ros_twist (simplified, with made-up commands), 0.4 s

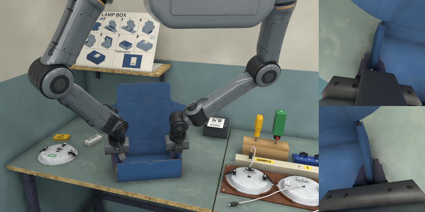R 259 1 25, 32 -4 -95, -3 -100 3, 16. L 268 252 27, 35 2 -94, -1 -100 -2, 17. Base. Camera -808 268 687, 92 -17 -36, -17 -98 1

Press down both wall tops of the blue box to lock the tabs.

right_twist: {linear: {x: 0.000, y: 0.000, z: -0.012}, angular: {x: 0.00, y: 0.00, z: -0.01}}
right_gripper: {position: 0.012}
left_twist: {linear: {x: 0.001, y: 0.000, z: -0.013}, angular: {x: 0.00, y: 0.00, z: -0.01}}
left_gripper: {position: 0.011}
cmd_vel: {linear: {x: 0.000, y: 0.000}, angular: {z: 0.000}}
